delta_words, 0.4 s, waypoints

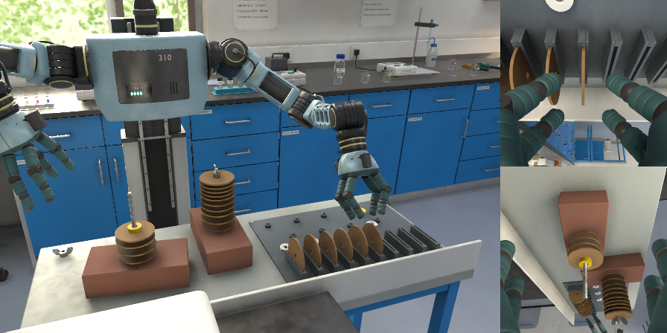R -362 310 653, 37 93 5, -14 0 99, 112, tips 19 -66 131, 19 66 131, -19 66 131, -19 -66 131. L 258 441 780, 16 85 -50, 95 0 31, 37, tips 18 27 131, 19 -26 132, -19 -26 131, -19 26 131. Base. Camera 534, 0 39 92, 100 0 0

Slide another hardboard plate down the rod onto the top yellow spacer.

R tipaway 0t500500500i500500500m500500500r500500500 L down 2 near 1 close 12t500494500i500506500m500505500r500496501 B500500500
